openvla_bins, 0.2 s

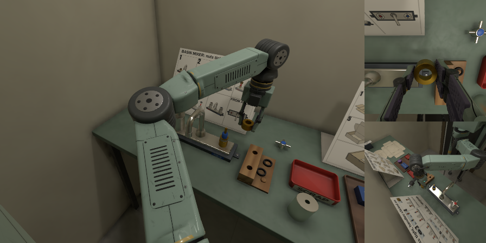R 242 4 629, 0 78 63, 85 33 -40, 39. Base. Head 31 40. Camera 523, 0 -77 -64

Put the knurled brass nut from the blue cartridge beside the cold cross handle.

141 132 137 127 191 179 53 128 128 128 128 128
